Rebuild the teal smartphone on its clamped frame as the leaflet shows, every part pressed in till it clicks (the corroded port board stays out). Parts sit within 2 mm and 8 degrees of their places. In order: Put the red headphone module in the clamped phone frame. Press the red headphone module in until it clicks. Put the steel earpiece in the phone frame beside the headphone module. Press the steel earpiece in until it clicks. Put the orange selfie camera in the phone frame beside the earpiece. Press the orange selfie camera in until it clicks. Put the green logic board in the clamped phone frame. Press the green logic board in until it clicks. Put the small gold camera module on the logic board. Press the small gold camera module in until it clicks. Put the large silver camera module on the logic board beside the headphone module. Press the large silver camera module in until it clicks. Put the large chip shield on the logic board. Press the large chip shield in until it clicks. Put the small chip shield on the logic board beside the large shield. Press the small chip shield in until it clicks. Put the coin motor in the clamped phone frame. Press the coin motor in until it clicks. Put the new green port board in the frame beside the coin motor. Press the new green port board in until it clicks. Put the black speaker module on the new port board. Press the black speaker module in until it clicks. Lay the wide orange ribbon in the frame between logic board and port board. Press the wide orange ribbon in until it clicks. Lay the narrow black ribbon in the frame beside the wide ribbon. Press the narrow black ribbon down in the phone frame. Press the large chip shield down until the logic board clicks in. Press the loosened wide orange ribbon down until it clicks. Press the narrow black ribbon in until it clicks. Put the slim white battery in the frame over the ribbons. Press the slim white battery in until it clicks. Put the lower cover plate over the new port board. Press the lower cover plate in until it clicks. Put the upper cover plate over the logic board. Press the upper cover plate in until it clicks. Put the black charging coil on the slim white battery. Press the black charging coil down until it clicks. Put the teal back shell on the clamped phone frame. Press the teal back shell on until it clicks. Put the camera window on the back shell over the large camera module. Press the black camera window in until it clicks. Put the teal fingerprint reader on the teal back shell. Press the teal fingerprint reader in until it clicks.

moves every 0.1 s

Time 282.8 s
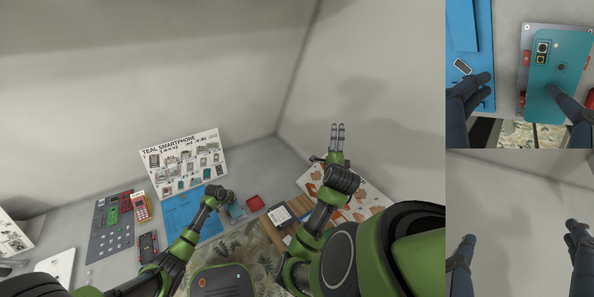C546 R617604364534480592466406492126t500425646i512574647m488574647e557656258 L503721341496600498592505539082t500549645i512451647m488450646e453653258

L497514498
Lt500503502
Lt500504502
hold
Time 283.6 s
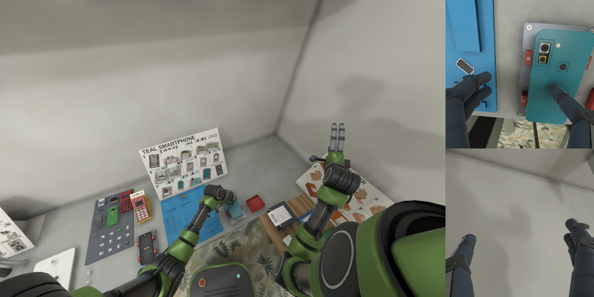C546 R617604363534480592467406493126t500425646i512574647m488574647e557656257 L502720339494600497592506539080t500550646i512452647m488453646e452653256

L495487498498517506500t500489494i500512491m500513490
L491490495499530506500t500487486i500513485m500513486
L487494493499539507500t500490492i500506494m500506495
L485495493500546507500t500491497i500504500m500504500
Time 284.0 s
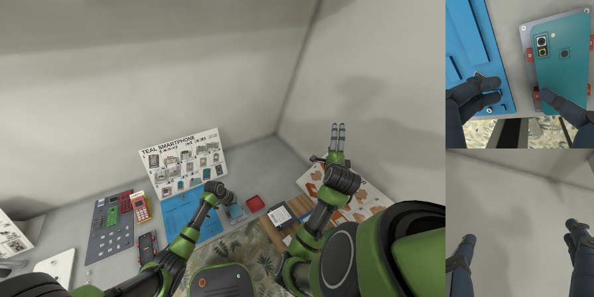C546 R617604363534480592467406493126t500425646i512574647m488574647e557656257 L499717338486599500599514505048t500533633i512467634m488468634e453653258

L484496494500548507500t500499496i500501497m500501497
L485496494501549507500t500499496i500502496m500502496
L484497493502549506500
L484497493503549506500t500499499i500500499m500500499
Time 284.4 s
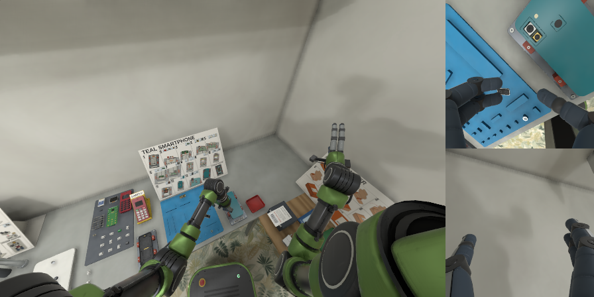C547 R617604363534481592467406493126t500425646i512574647m488574647e557656256 L493716336482598512584522451044t500531630i512470631m488470631e453652259

L483497492504549506500t500499500i500502500m500501500
L484497492504548505500t500499500
L484497492505548504500
L483497493506549504500
